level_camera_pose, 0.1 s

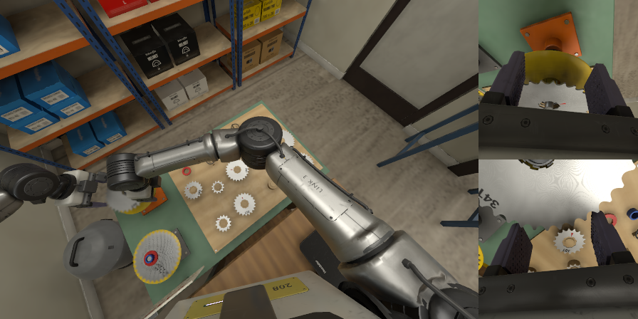R -298 537 106, -16 99 -2, -11 0 99, 70. L -457 535 89, 17 99 2, -10 0 99, 70. Base. Camera 686, 0 93 36, 100 0 0
R426634276484599498489500599070 L386634272517599502490500599070 B500500500

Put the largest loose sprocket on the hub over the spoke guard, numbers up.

R425634276483598498490500599068 L387634272517598502489500599069
